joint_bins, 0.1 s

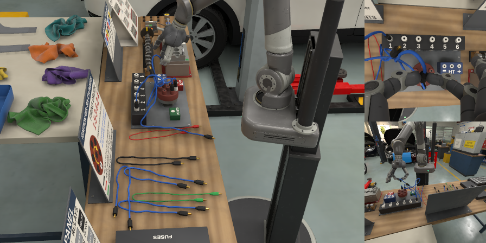R joints 28 4 3 122 6 40 30, 536 -166 240, 38 1 -92, 20 -98 7, 9, tips 0 -20 158, 30 95 176, 0 12 160, -30 94 176. Torso joints 811. Base. Camera 198 1501 1171, 11 -79 -60, -99 -17 3

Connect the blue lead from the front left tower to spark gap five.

143 137 136 122 151 129 91 0 128 128 128 128 128 128 128 128 128 128 128 128 128 128 128 128
